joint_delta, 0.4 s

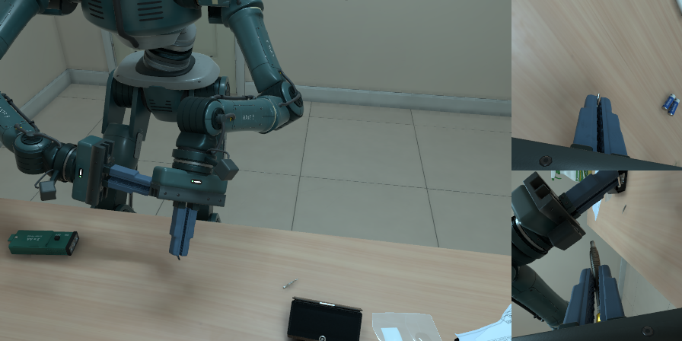R joints 66 10 -86 65 -25 31 -19, 524 171 127, 5 98 -19, 28 -19 -94, 7. L joints 41 29 -25 88 32 -78 59, 634 264 99, 61 -6 -79, 46 -78 42, 3. Torso joints 324. Camera 1139 472 631, -80 -14 -58, -17 99 0

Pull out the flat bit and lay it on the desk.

R500500500500500500500493 L595466433340530509327498
